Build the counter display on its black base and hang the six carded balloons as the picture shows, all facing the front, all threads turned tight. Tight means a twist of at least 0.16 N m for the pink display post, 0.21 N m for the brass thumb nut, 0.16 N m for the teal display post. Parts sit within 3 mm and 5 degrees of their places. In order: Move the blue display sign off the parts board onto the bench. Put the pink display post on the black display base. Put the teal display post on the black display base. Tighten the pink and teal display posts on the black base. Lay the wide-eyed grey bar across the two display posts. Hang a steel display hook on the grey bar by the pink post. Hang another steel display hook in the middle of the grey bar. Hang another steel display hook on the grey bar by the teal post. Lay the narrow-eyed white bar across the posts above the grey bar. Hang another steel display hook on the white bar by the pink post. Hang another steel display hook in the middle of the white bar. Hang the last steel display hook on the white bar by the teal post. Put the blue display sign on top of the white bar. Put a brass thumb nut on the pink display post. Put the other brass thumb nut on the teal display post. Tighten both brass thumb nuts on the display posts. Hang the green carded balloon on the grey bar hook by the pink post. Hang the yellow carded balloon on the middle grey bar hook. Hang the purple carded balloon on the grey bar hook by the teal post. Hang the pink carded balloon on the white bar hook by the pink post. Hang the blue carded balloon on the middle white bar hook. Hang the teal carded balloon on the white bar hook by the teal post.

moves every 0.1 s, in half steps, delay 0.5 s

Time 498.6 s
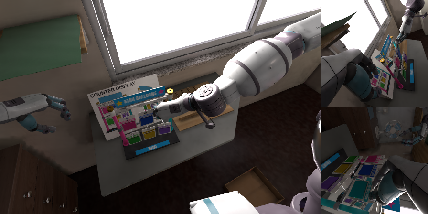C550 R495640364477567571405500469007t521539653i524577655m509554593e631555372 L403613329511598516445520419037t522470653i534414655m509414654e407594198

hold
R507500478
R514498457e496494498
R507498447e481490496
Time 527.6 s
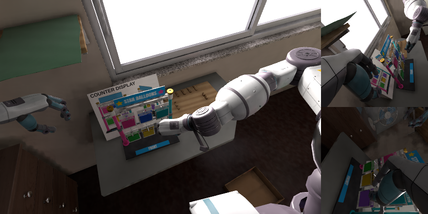C550 R495668350487584553401490491006t522539653i524576655m509554592e628603381 L403613329511598516444520419037t522470653i534414655m509414654e407595198

R465514512516488499500
R478508525
R486504529503498501500
R492502524
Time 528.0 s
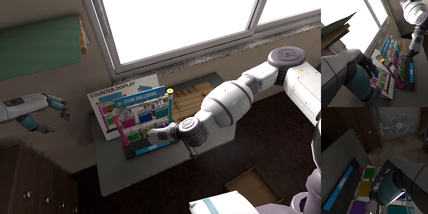C550 R482672349481572567403498475006t522539653i524577655m508554593e612602380 L403613329511598516445520419037t522470653i534414655m509414654e407594198

R496500515
hold
R498500501
hold
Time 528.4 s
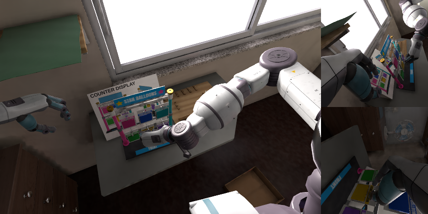C550 R476674353478566571405501469007t522539653i524577655m508554593e608602380 L403613329511598516445520419037t522470653i534414655m509414654e407594198

hold
R499500503
R499500506498500501500t500503500i500499500
R499500506t500506500i500496501
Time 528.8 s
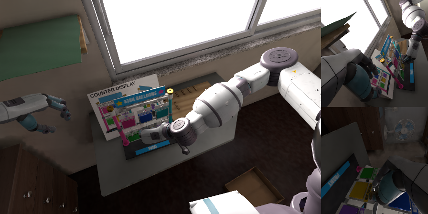C550 R476674355477566571405500469007t522539653i524577655m508554593e608602380 L403613329511598516445520419037t522470653i534414655m509414654e407594198

Rt500506500
Rt500506500i501495500
Rt500505500i501493500
Rt500505500i501493500
Rt500505500i501493500
R500498500t500503499i501495498
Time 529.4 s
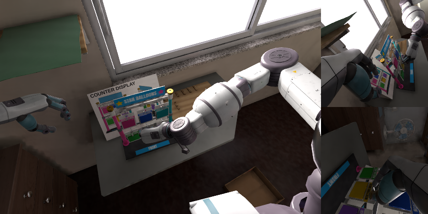C550 R475674356477567571405500469002t522542654i524575655m508554593e609603380 L403613329511598516445520419037t522470653i534414655m509414654e407594198

R500494500t500507497i501493497m500500497
R500492500m500499496
R500492500t501508498i501492498
R500492500m500500496
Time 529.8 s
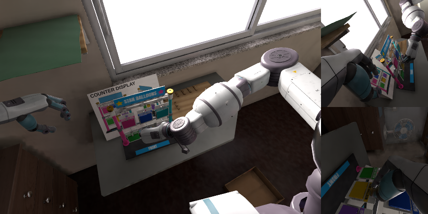C550 R475674356477567571405500469000t522547654i524569656m508554593e609603380 L403613329511598516445520419037t522470653i534414655m509414654e407594198

R500492500m500500496
hold
Rm500500496
hold
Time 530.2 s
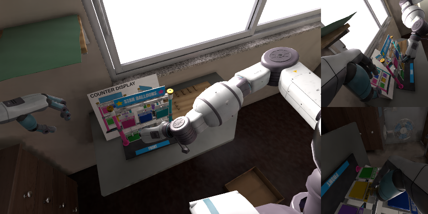C550 R475673356477567571405500469000t521549653i525568655m508554590e609602380 L403613329511598516445520419037t522470653i534414655m509414654e407594198

hold
R500502500m500501498
R500504500
R500504500e497498499
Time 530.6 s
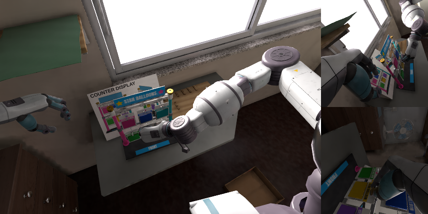C550 R475672356477567571405500469000t521548654i525568656m508553585e609601380 L403613329511598516445520419037t522470653i534414655m509414654e407594198

R499504498e494496499
R499504498
hold
R502504499
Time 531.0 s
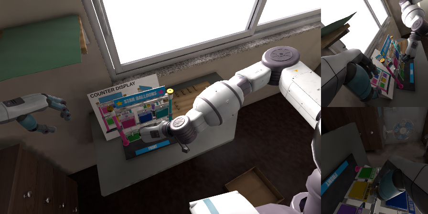C550 R475672356477567571405500469000t521548654i525568656m508555582e609602380 L403613329511598516445520419037t522470653i534414655m509414654e407594198

hold
hold
hold
Rt501504499i501496499
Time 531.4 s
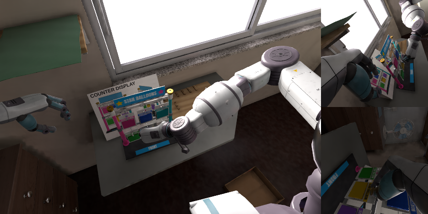C550 R475673355477567571405500469000t521548654i525568656m508555581e609601380 L403613329511598516445520419037t522470653i534414655m509414654e407594198

Rt500499500i500499500
Ri500501500
Rt500499500
Rt500499500i500501500
Ri499504500
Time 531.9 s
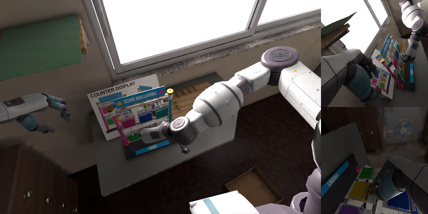C550 R475673355477567571405500469000t521549654i525568656m508555581e609602380 L403613329511598516445520419037t522470653i534414655m509414654e407594198

Rt500497499i498513501m500500501
Rt501493499i498518500m500499505
Rt501491498i498517497m500500507
Rt501495500i500505498m500500508
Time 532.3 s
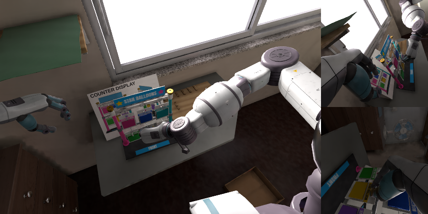C550 R475673355477567571405500469000t521545654i525566655m508555581e609602380 L403613329511598516445520419037t522470653i534414655m509414654e407594198

Rt500499500i500499499m500500506
Ri500496501m500500503
Rm500500502
hold
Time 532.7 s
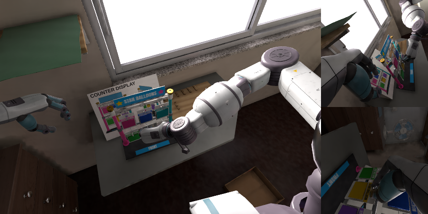C550 R475673355477567571405500469001t521543653i524574657m508554583e609602380 L403613329511598516445520419037t522470653i534414655m509414654e407594198

hold
Rm500500501
hold
hold
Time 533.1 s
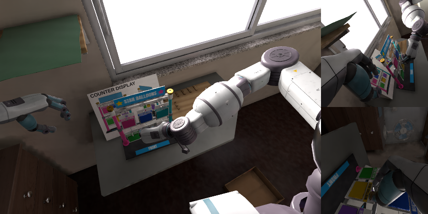C550 R475673355477567571405500469008t522538653i523579655m508554591e609602380 L403613329511598516445520419037t522470653i534414655m509414654e407594198

R506500484
R514500467t500498500i500502500
R519498461498500501500t500495500i500505500
R524494467494504502500t500491500i499508499
R538486484484512501500t500490500i499510499e529496504
R553478500475518502500t500489500i498511500e551490504
R561474512469522504500t500489500i499512500
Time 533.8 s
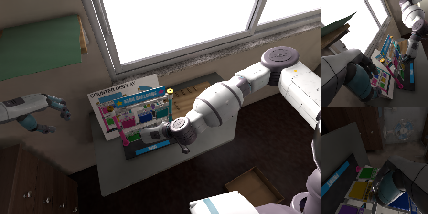C550 R476673354477567571405500469007t521538653i523578655m509554593e609602380 L403613329511598516445520419037t522470653i534414655m509414654e407594198

R564474512467524505500t500490500i499509500
R564474512468524507500
R562474514470522508500e584504496
R562476514471522510500e586506492
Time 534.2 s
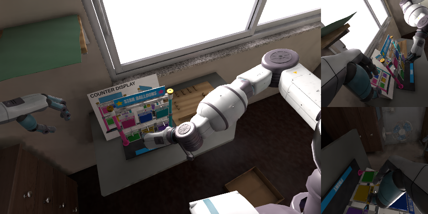C550 R483672348480572567403497474021t521529653i523587654m509554593e614603381 L403613329511598516445520419037t522470653i534414655m509414654e407595198

R564476512471522510500e591508489
R567476513472522512500e593514483
R567476513473522513500e598516480
R567478513472522516500e597518473
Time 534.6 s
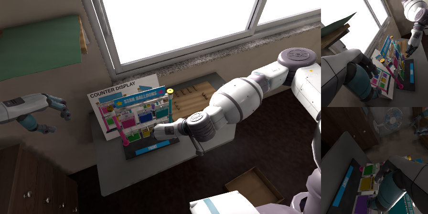C550 R494667349485583554401489490037t521519653i522597654m509554593e627604381 L403613329511598516445520419037t522470653i534414655m509414654e407594198

R564476512472522516500
R566478511473522518500
R563480511476522518500
R554484509481518515500
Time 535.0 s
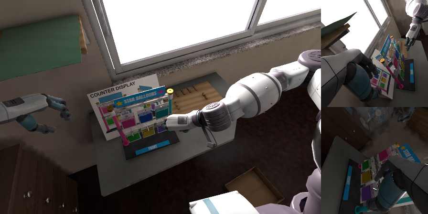C550 R509662351485592536403480510038t521518653i521598654m509554593e651607377 L403613329511598516445520419037t522470653i534414655m509414654e407594198

R541488506486514512500
R522494504493508507500e534502482
R508498502495504503500
hold
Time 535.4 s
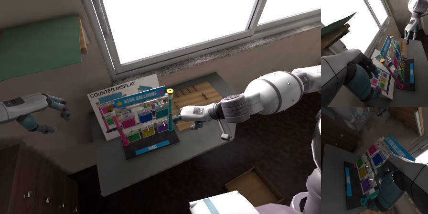C550 R522657353478595520409472530038t521518653i521598654m509554593e672611370 L403613329511598516445520419037t522470653i534414655m509414654e407594198

R500500500
hold
hold
hold
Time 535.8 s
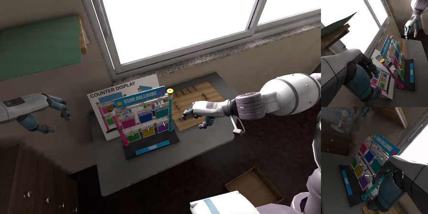C550 R529655354472595514414468540038t521518653i521598654m509554593e681613365 L403613329511598516445520419037t522470653i534414655m509414654e407595198

hold
hold
hold
hold
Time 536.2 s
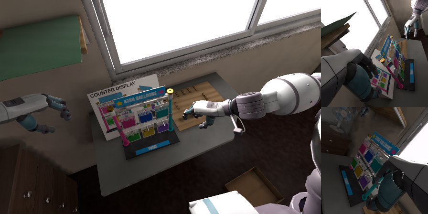C550 R529655354472595513414469541038t521518653i521598654m509554593e681613365 L403613329511598516445520419037t522470653i534414655m509414654e407595198

hold
hold
hold
hold
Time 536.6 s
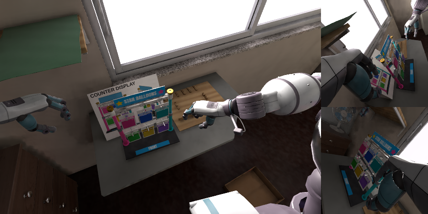C550 R529655354472595513414469541038t521518653i521598654m509554593e681613365 L403613329511598516445520419037t522470653i534414655m509414654e407595198

hold
hold
hold
hold
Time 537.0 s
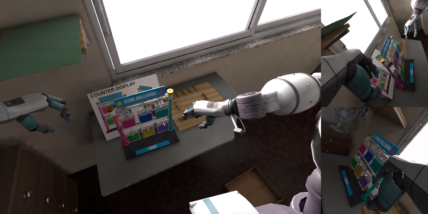C550 R529655354472595513414469541038t521518653i521598654m509554593e681613365 L403613329511598516445520419037t522470653i534414655m509414654e407595198

done
